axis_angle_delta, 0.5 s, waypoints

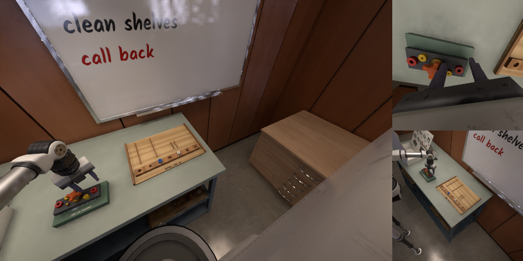R 689 242 91, 0 0 -100, 43 -91 0, 52. Base. Camera 244 -39 635, 65 -35 -68, -48 -88 0

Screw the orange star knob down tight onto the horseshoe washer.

position: -3.0 3.5 0.0; rotation: -0.02 0.05 1.00 7.2
base: 0.0 0.0 0.0
